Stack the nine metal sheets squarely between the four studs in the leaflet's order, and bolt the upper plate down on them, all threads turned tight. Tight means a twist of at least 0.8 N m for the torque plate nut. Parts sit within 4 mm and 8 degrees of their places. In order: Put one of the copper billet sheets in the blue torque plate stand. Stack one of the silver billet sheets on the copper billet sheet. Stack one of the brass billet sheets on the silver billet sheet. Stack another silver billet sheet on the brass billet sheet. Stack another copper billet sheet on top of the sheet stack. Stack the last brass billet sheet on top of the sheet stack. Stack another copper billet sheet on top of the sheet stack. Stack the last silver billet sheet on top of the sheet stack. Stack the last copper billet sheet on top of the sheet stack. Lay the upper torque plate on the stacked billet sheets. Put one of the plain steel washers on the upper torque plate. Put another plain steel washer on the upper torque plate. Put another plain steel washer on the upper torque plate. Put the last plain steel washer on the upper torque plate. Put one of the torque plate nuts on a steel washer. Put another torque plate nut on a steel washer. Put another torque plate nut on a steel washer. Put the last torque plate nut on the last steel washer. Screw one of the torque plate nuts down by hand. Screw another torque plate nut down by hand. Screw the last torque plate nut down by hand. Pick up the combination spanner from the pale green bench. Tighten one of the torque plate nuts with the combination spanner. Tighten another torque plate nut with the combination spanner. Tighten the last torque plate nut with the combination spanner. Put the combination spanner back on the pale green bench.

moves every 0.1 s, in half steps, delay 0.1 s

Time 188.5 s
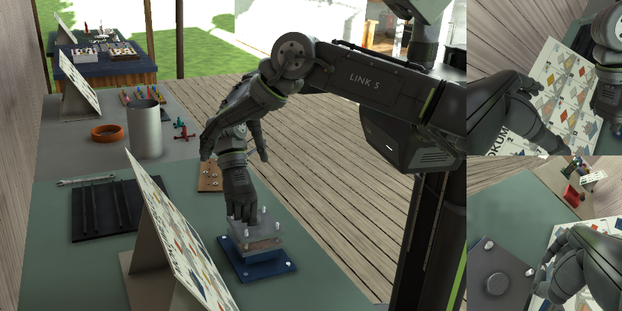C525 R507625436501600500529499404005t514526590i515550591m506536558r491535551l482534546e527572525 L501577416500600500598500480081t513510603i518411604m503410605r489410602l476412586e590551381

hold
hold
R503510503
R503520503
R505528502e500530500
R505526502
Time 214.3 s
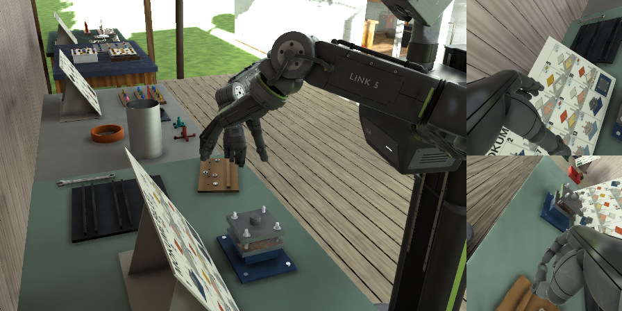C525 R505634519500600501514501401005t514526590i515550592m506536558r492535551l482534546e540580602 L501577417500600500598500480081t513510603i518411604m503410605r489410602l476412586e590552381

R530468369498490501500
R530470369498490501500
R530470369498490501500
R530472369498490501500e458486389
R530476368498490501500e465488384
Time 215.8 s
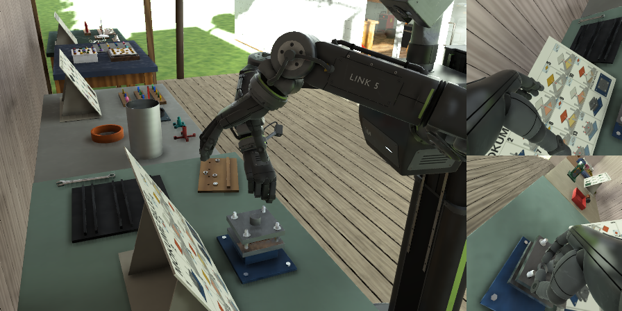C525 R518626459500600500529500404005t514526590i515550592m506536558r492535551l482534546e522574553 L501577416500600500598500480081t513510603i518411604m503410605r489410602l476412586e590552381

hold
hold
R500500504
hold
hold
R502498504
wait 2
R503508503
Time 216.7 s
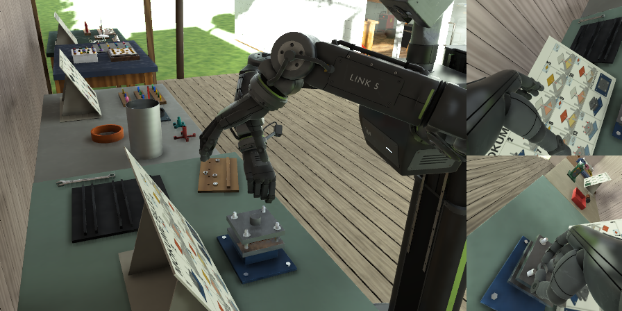C525 R518626459500600500529500404005t514526590i515550592m506536558r492535551l482534546e522574554 L501577416500600500598500480081t513510603i518411604m503410605r489410602l476412586e590552381

R503516501
R503524501
R503524501
hold
R503508503
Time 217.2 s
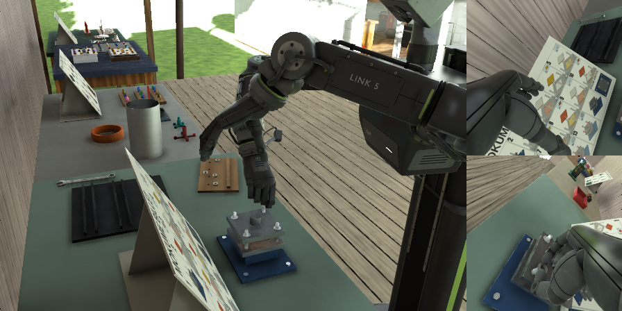C525 R518630459500600500529500404005t514526590i515550592m506536558r492535551l482534546e522576553 L501577416500600500598500480081t513510603i518411604m503410605r489410602l476412586e590552381

hold
hold
hold
R501504502
R500510500
R500516500
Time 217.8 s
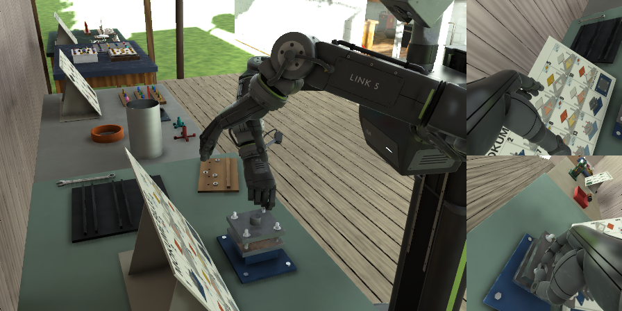C525 R518631459500600500529500404005t514526590i515550592m506536558r492535551l482534546e522577554 L501577416500600500598500480081t513510603i518411604m503410605r489410602l476412586e590552381

R501518502
Rt501502500i501496498r500500499
R503506503
hold
hold
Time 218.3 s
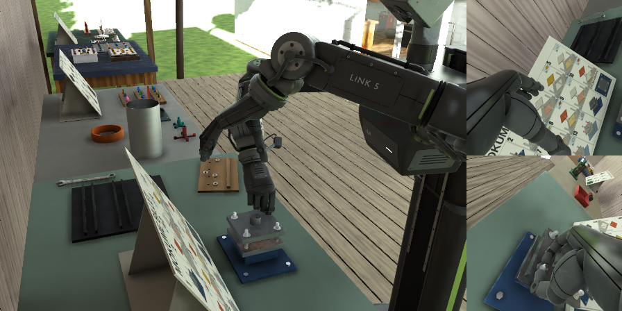C525 R518634459500600500529500404005t515525591i515549591m506536558r492535551l482534546e522579553 L501577416500600500598500480081t513510603i518411604m503410605r489410602l476412586e590552381

hold
Rt500501499i500499499
Rt500499500i500501500
Rt500498500i500503500
R501498502t500497500i500503500
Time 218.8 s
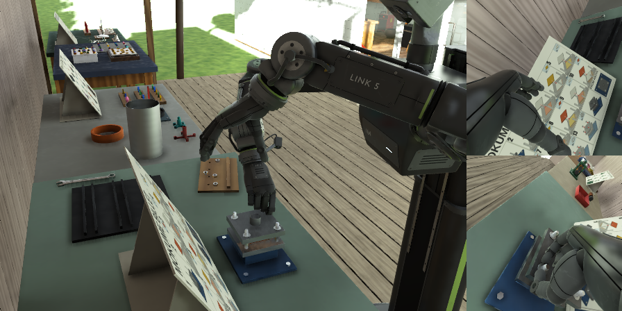C525 R518634459500600500529500404005t515525591i516549591m506536558r492535551l482534546e522579553 L501577416500600500598500480081t513510603i518411604m503410605r489410602l476412586e590552381

Rt499496500i499506500m500500502r500500502l500500501
Rt499498500i499505501m500500503r500499502l500499502
Rm500500504r500499503
Rr500500502l501499502
Rr500500502
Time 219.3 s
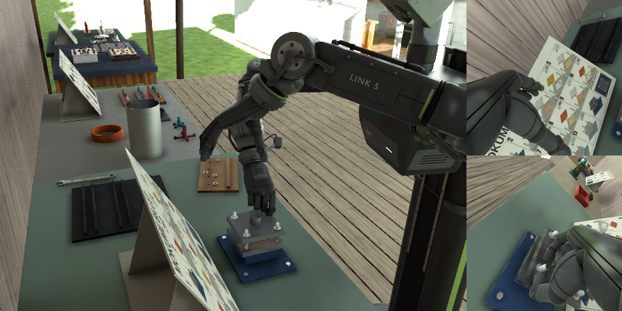C525 R518634459500600500529500404012t514522591i515556592m506536561r492534553l482533548e522579553 L501577416500600500598500480081t513510603i518411604m503410605r489410602l476412586e590552381

Rl500500501
Rr500500501l500500501
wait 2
R500478504
R497456512e501476511
R487444539500502500500e502468532
R475448571500504500500
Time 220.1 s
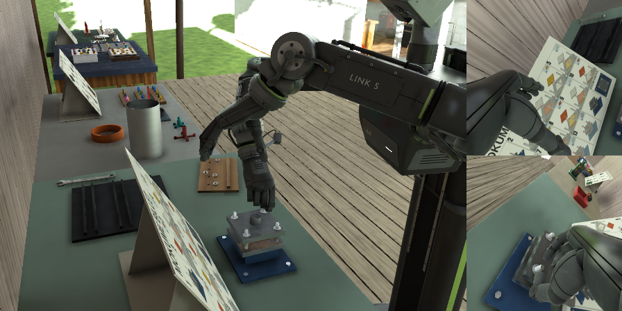C525 R517630460500600500529500404012t514522591i515556592m506536562r492534555l482533550e522577554 L501577416500600500598500480081t513510603i518411604m503410605r489410602l476412586e590552381

R464470600500506500500
R458488618500506500500
R454508625500506500500e521514603
R455520626502506499500e525520598
R454528625502506499500e527522589
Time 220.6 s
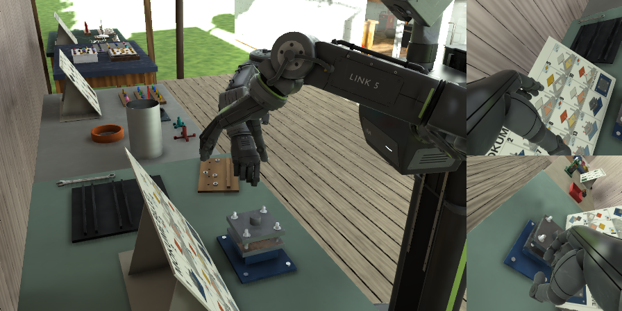C525 R509626481499600499525500403012t514522591i515556592m506536562r492534555l482533550e524575571 L501577417500600500598500480081t513510603i518411604m503410605r489410602l476412586e590552381

R453534623502506499500e529524583
R453536623e532522575
R455538622502506499500e533522568
R455538622500506500500e537522567
R457538621500506500500
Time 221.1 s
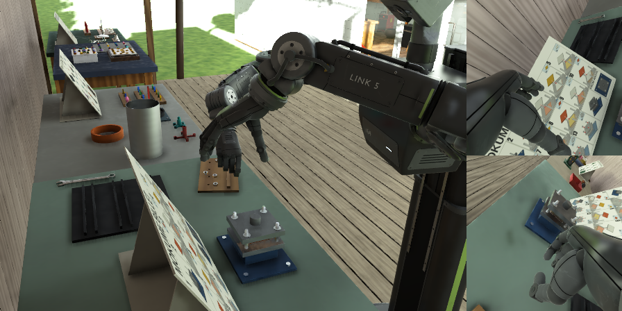C525 R499633506500600500521500402012t514522591i515556592m506536562r492534555l482533550e530580589 L501577417500600500598500480081t513510603i518411604m503410605r489410602l476412586e590552381

R455538622500506500500
R457538621502506499500
R457538617502506499500
R460540609503506501500
R470542584e513516514
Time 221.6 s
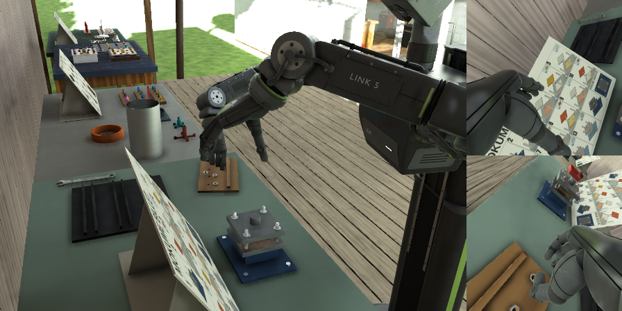C525 R490641530500600499517499401012t514522591i515556592m506536562r492534555l482533550e538585600 L501577417500600500598500480081t513510603i518411604m503410605r489410602l476412586e590552381

R480542558e507512506
R489530529
R497516512
hold
hold
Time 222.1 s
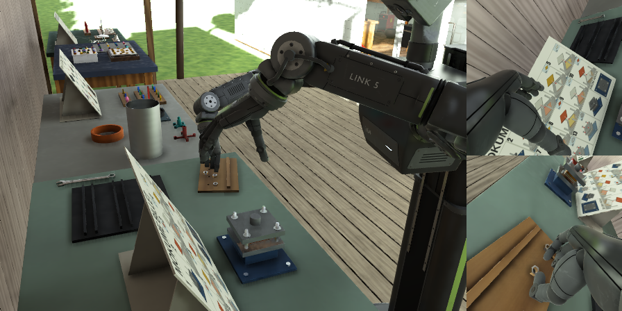C525 R486647540500600500515500401012t514522591i515556592m506536562r492534555l482533550e540587602 L501577417500600500598500480081t513510603i518411604m503410605r489410602l476412586e590552381

hold
hold
hold
R504498498
R503498497
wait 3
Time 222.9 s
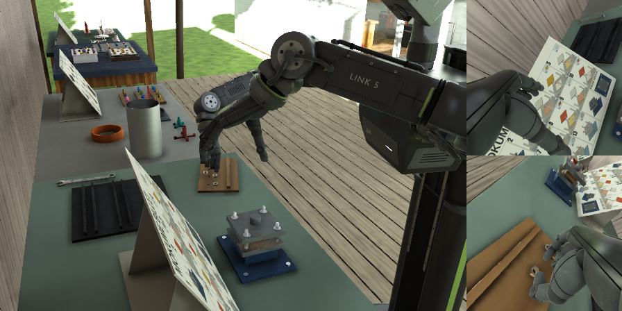C525 R486647539500600500515500401012t514522591i515556592m506536562r492534555l482533550e540587602 L501577417500600500598500480081t513510603i518411604m503410605r489410602l476412586e590552381

R501512502499498498500
R500526500497496499500
R502534499
R502534499500496500500
hold
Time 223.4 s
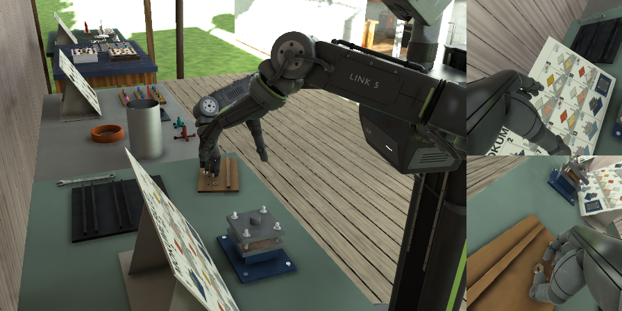C525 R486651539501600499517499401012t514522591i515556592m506536562r492534555l482533550e539589601 L501577417500600500598500480081t513510603i518411604m503410605r489410602l476412586e590552381

R503510501
hold
R503500501
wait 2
R502500499
hold
R502502499
hold
R503502501t500505500i500495500
